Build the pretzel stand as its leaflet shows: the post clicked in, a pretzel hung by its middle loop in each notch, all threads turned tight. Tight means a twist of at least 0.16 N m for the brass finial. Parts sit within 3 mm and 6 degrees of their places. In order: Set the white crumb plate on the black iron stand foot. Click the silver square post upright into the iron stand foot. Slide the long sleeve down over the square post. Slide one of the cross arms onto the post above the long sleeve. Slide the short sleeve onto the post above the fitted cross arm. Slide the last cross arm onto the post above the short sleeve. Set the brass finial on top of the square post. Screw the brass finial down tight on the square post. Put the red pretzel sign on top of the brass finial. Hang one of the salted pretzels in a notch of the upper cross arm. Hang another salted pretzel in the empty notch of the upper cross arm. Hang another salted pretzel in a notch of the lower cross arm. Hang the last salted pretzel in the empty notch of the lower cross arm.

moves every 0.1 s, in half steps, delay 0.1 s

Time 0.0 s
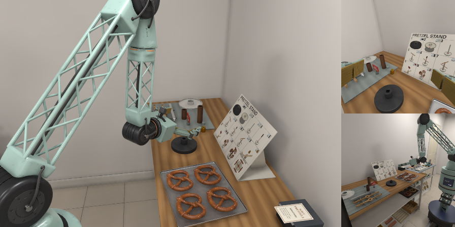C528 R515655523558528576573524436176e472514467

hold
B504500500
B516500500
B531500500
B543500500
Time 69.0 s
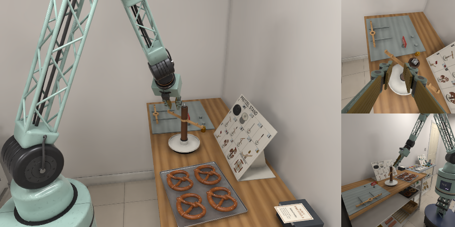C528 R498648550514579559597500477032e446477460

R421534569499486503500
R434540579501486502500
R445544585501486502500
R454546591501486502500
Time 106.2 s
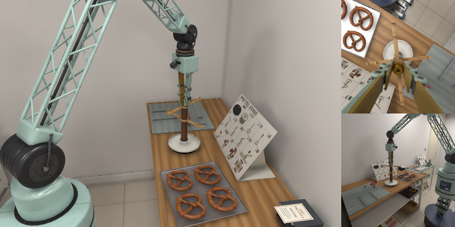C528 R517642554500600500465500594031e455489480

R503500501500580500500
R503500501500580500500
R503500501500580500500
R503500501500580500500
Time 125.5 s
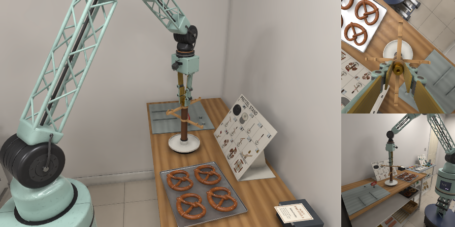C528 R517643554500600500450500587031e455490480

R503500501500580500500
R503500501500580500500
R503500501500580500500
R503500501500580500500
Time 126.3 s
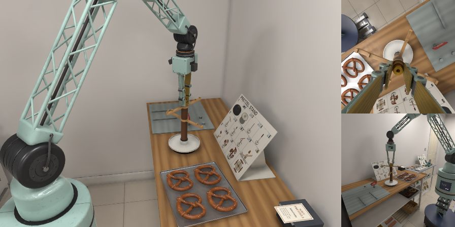C528 R517643554500600500565500576031e455490480

R502500499500582500500
R502500499500580500500
R502500499500580500500
R502500499500580500500
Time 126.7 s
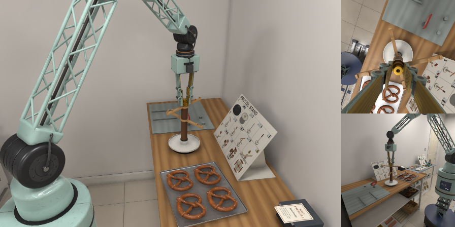C528 R517643554500600500597500524031e455490480

R502500499500580500500
R502500499500580500500
R500500500500570500511
R500500500500540500500
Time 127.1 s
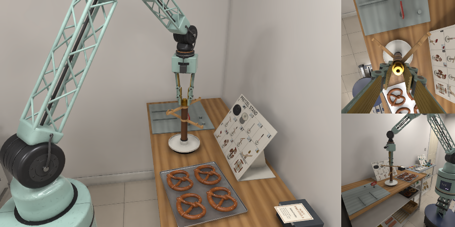C528 R517643554500600500593500464031e455490480

hold
hold
hold
hold
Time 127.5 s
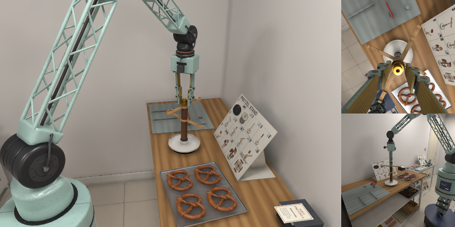C528 R517643554500600500589500454042e455490480

R500500500500466500500
R500500500500432500500
R500500500500420500500
R500500500500420500500
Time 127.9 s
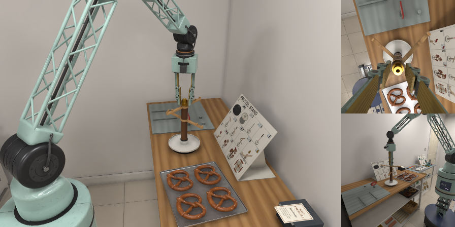C528 R517643554500600500600500493042e455490480

R500500500500420500500
R500500500500420500500
R500500500500420500500
R500500500500420500500
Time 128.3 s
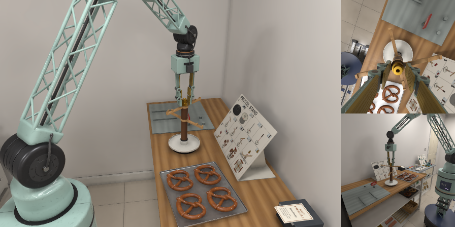C528 R517643554500600500586500552042e455490480

R500500500500422500500
R500500500500422500500
R500500500500422500500
R500500500500420500500
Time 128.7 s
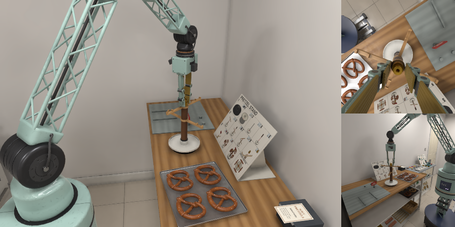C528 R517643554500600500541500591042e455490480

R502500499500422500500
R502500499500422500500
R500500500500420500500
R500500500500420500500
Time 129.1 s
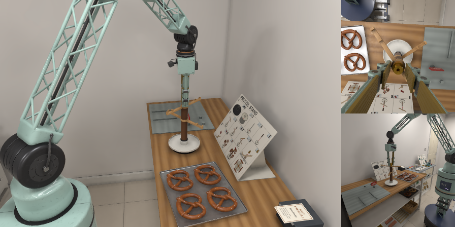C528 R517643554500600500481500598042e455490480

R500500500499422498500
R500500500499422498500
R498500501500420500500
R500500500500420500500
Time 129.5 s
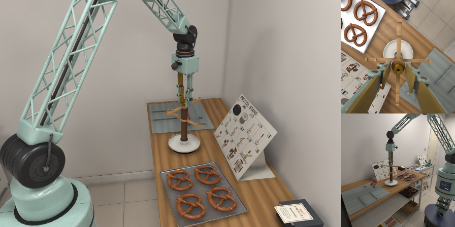C528 R517643554500600500428500570042e455490480

R500500500500420500500
R500500500500422500500
R500500500500422500500
R500500500500420500500
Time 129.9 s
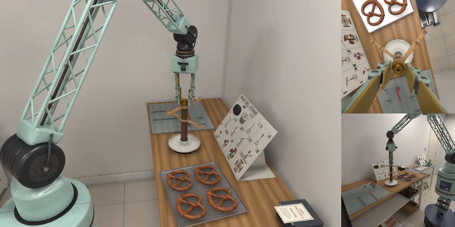C528 R517643554500600500401500516042e455490480

R500500500500420500500
R500500500500422500500
R500500500500422500500
R500500500500420500500
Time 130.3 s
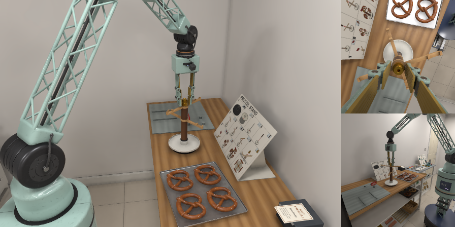C528 R517643554500600500410500457042e455490480

R500500500500420500500
R500500500500420500500
R500500500500422500500
R500500500500422500500
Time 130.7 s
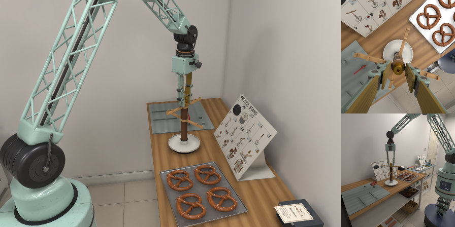C528 R517643554500600500451500413042e455490480

R500500500500442500500
hold
R501500502500496500500
R500500500500500500486
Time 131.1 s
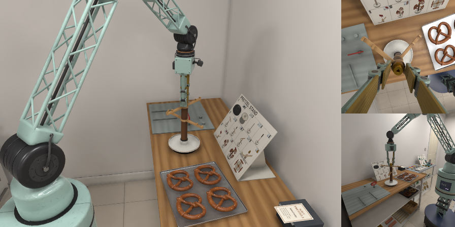C528 R517643554500600500476500403042e455490480

hold
hold
hold
hold
